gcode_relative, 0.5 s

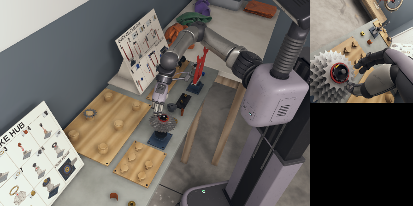R 434 -126 984, -2 -3 -100, 57 82 -4, 29, tips 13 18 105, 20 60 105, 5 60 105, -8 34 55. Base. Camera 790 721 1816, -27 -70 -66, -96 28 10

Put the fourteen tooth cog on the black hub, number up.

G91 G1 X42.3 Y-29.8 Z-3.8 A-6.0 B3.7 C18.6 S11.5
M100 (thumb) 0.4 8.9 -1.9
M100 (index) -0.6 -6.1 -1.2
M100 (middle) 0.0 -6.3 -1.1
